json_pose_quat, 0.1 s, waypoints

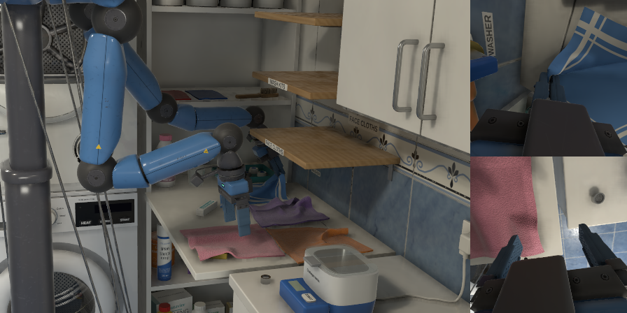R 363 -280 112, 14 0 -99, 0 -100 0, 94. L 720 242 77, 47 0 -88, -88 0 -47, 7. Base. Camera -193 -1688 677, 35 90 -25, 94 -35 3
{"right": {"position": [0.363, -0.280, 0.112], "rotation": [0.000, 0.997, -0.002, 0.071], "gripper": 0.094}, "left": {"position": [0.720, 0.242, 0.077], "rotation": [0.170, -0.685, 0.687, -0.172], "gripper": 0.007}, "base": [0.000, 0.000, 0.000]}

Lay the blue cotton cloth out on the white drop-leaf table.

{"right": {"position": [0.363, -0.280, 0.113], "rotation": [-0.001, 0.998, -0.002, 0.067]}, "left": {"position": [0.748, 0.242, 0.060], "rotation": [0.197, -0.678, 0.680, -0.199], "gripper": 0.000}}
